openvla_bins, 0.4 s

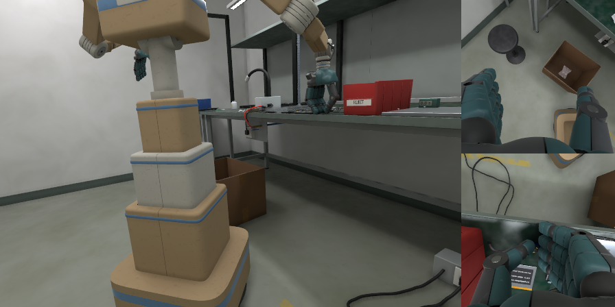R 441 -217 1153, 8 98 20, -56 -12 82, 6, tips 0 -20 181, 43 12 184, 14 12 184, -14 12 184, -43 12 184. L -524 -534 1623, 20 77 60, 95 0 -31, 156, tips 0 97 180, 43 -93 183, 14 -93 183, -14 -93 183, -43 -93 183. Camera 858, -7 -97 -22

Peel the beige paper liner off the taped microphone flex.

128 128 128 128 128 128 0 128 128 128 128 128 128 128 128 128 128 128 128 128 128 128 128 128 128 128 128 128 255 128 128 128 128 128 128 128 128 128 128 128 128 128 128 128
